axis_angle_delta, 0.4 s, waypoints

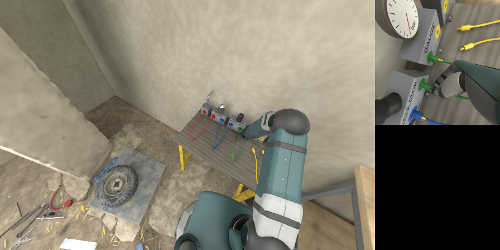R 681 95 56, 65 55 -52, -9 -63 -77, 0, tips 17 40 124, 17 55 126, 7 43 69. Base. Camera 7 206 856, 55 28 -79, 45 -89 0

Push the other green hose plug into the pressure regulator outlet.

position: -1.1 -0.5 0.6; rotation: -0.80 0.48 0.36 0.3; thumb: -0.2 -0.5 0.0; index: -0.1 0.4 0.0; middle: 0.0 0.0 0.3
base: 0.0 0.0 0.0
